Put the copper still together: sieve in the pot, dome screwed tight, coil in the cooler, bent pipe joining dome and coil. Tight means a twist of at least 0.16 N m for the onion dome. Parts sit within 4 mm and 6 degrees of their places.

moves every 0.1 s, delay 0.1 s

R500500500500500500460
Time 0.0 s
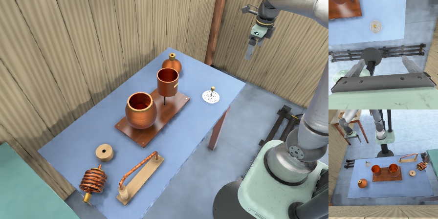C551 R595654450500600500562500579110e611575363

R495506502500500500460
R487515504500500500460
R478526507500500500472
R471534509
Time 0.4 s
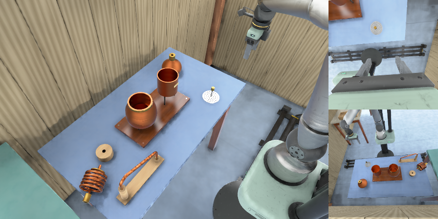C551 R591659451500600500562500579070e609576365

R467540510
R467543509
R470545508
R472547508
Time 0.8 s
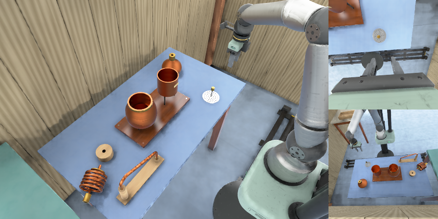C551 R577677455500600500562500579044e600580375

R475548508
R479549507
R486549504
R491547502
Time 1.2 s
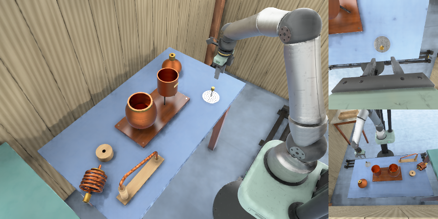C551 R567698459500600500562500579044e589587386

R495537502
R498526501
R500514500
R500505500
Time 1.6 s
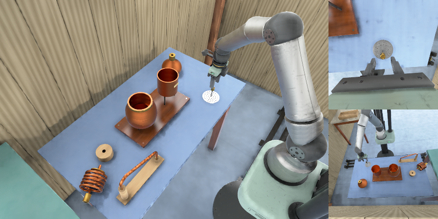C551 R565713459500600500562500579044e584594394

hold
hold
hold
R500508500
R500518500
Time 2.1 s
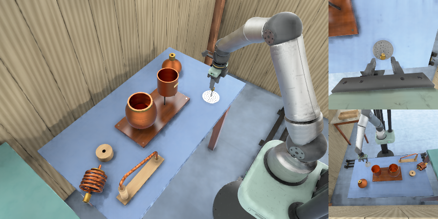C551 R565714459500600500562500579044e584594395

R500525500
R499526500
R499522499
R500515500
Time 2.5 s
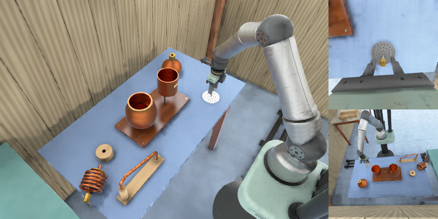C551 R565725459500600500562500579044e581599399

R500507500
hold
hold
hold
R500500500500500500460
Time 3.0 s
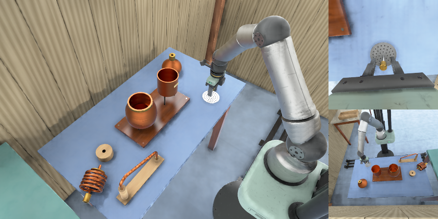C551 R565728459500600500562500579044e580601401

R500500500500500500460
R500500500500500500470
hold
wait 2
R499487500
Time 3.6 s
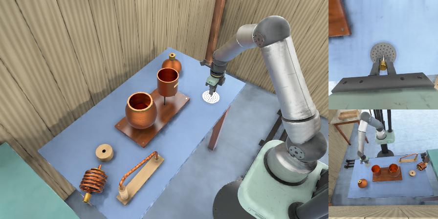C551 R565728459500600500562500579017e580601401

R498474498
R493462490
R485457481
R478458474
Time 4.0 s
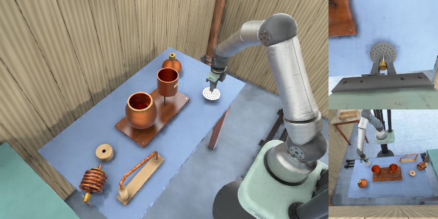C551 R563718457500600500562500579017e582595395

R473463471
R469467470
R466469469
R463472470
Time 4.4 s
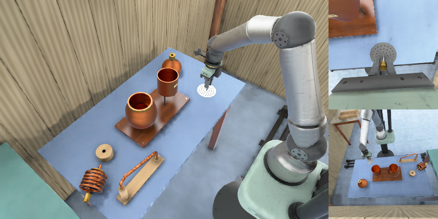C551 R552701445500600500562500579017e584587381

R461475471
R459477472
R457478474e490499484
R455479476
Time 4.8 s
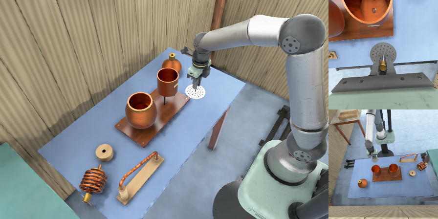C551 R537690434500600500562500579017e583584371

R454480477
R453482479
R451484481
R450485483
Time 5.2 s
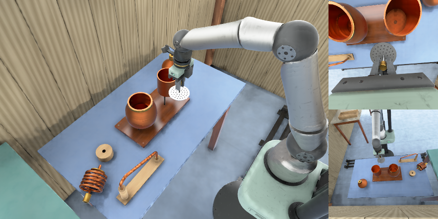C551 R514680422500600500562500579017e577585367

R449487485
R447491488
R448495491
R453502494
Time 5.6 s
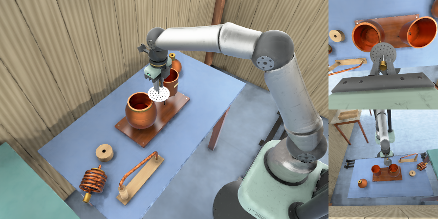C551 R491675415500600500562500579017e564593367

R461510497
R476515499
R491515500
R499508500
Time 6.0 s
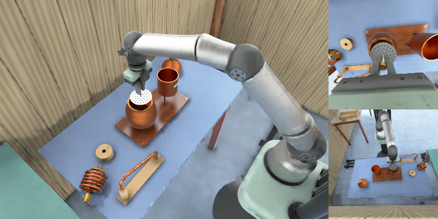C551 R475678414501600500562500579017e552604370

R500503500
hold
hold
hold
R499505499
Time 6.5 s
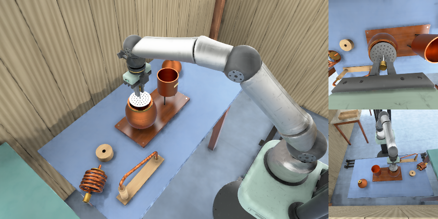C551 R474681414500600500562500579017e552604370

R499512499
R499516499
R500518500
R500523500
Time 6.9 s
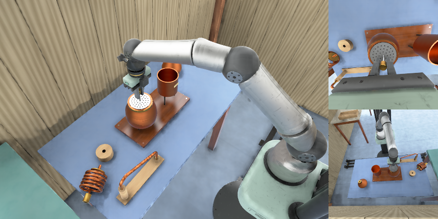C551 R474685413500600500562500579017e551605370

R500527500
R500525500
R500519500
R500513500
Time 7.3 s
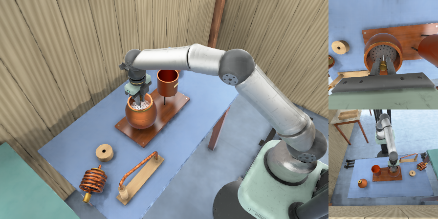C551 R474695413500600500562500579017e549608371

R500509500
R500504500
hold
hold
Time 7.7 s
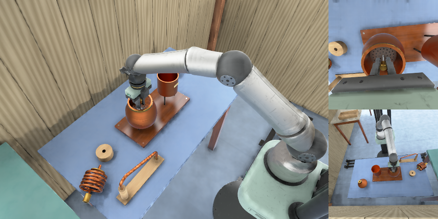C551 R474700413500600500562500579018e548609371

R500501500500500500537
hold
hold
hold
hold
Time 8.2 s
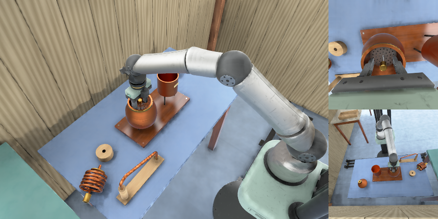C551 R474700413500600500562500579055e548610371

hold
R500489500
R500478500
R501471501
R503469504
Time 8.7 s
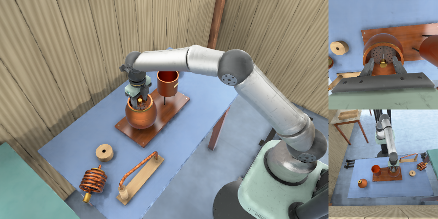C551 R474696413500600500562500579055e549608371

R509470515501500502500
R516474527502500503500
R522481537503501503500
R524488542504501504500
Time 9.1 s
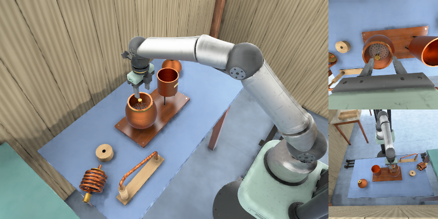C551 R478683420497600502562500579055e554603372

R525493544504500505500e515491510
R525495545504500505500
R525498545504501505500
R525499545505501506500
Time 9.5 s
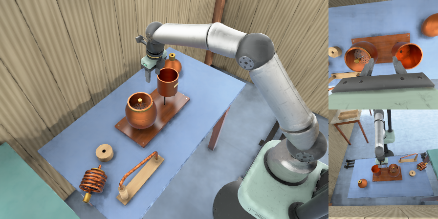C551 R489679439490599507562500578055e561599377

R525501545505500506500
R524502545505500506500
R523504546505501506500
R523504545505501506500
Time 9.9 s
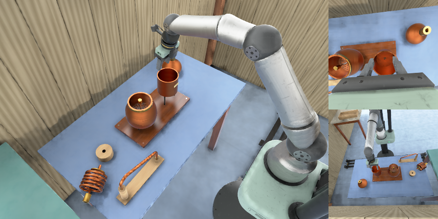C551 R500679459482597515563500578055e568597385

R522506546505500506500
R522509546505500506500
R520512546505501506500
R518514545505501505500
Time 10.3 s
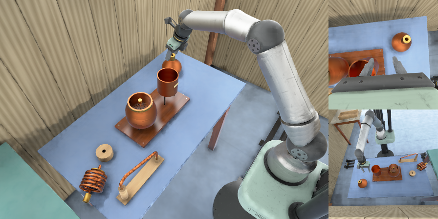C551 R510682479473594522563500578055e573600394

R515519544504500505500
R510524542503500505500
R504528536503501504500
R498529527503501503500
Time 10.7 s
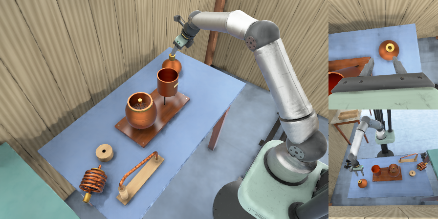C551 R517690499466590527564500577055e577608407

R495523516
R494516508501500501500
R496508503
hold
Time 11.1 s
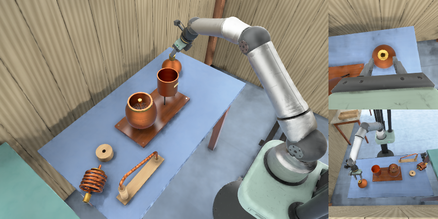C551 R515700507464588530564500577055e575617414

hold
hold
hold
R497506502
R495513504
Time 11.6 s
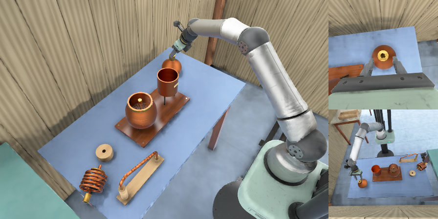C551 R515701507464588530564500577055e575618414

R493519506
R492519507
R493516506
R495511503
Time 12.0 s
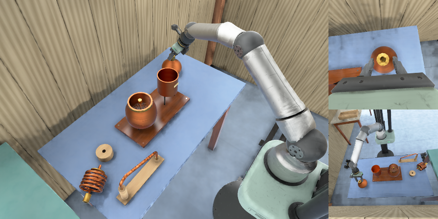C551 R512708510464588530564500577055e573624418

R498505501
R499501501
hold
hold
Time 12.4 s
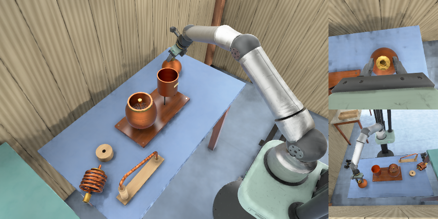C551 R511711511464588530564500577055e572627419

R500500500500500500460
R500500500500500500460
R500500500500500500463
hold
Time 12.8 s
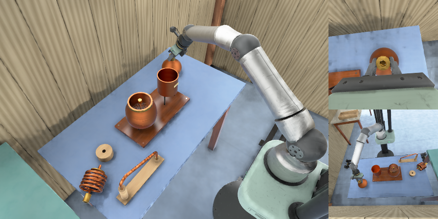C551 R511711511464588530564500577036e572627419

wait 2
R499488499
R497475498
R487462494
R476458489500499500500
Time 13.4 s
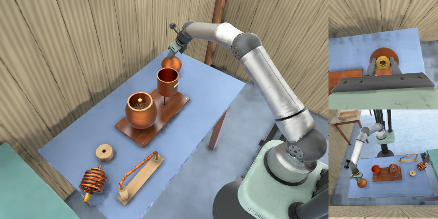C551 R510704510464588530564500577036e572625417

R468460482
R466464478501499500500
R464468475
R464471472
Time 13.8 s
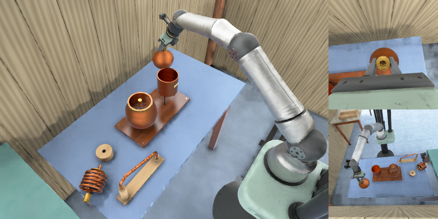C551 R495688502464588530563500578036e567621411

R465473468500499500500
R467475465
R470476462
R473477459500499501500e488485472
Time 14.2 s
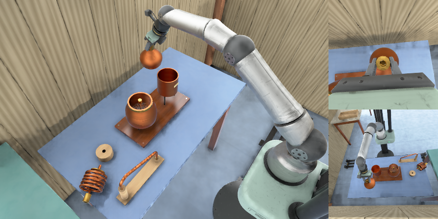C551 R480676487464588529563500578036e560618402

R476478457e491483471
R478480455500499500500
R483481453
R486482451500499500500
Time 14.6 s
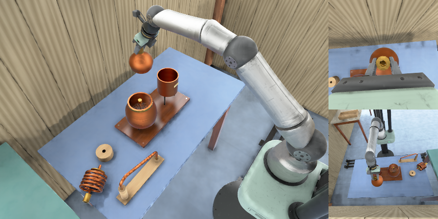C551 R470667468463588529561500579036e557610390

R490483449
R495485448500499500500
R499487448
R503490448
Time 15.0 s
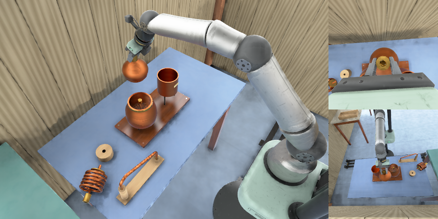C551 R466661445462588529560500580036e559600375

R507493447499499500500
R511497448
R513503455
R512510463500499499500
